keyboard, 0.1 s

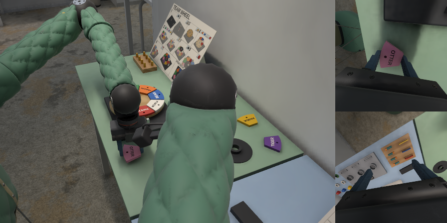R 44 420 314, 0 100 0, -15 0 99, 110. L -126 680 689, 0 100 0, 98 0 22, 56. Base. Camera 706, 0 60 80, 100 1 0

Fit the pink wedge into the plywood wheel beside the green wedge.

R> a1 L> a14 r11 w19 e2 x10
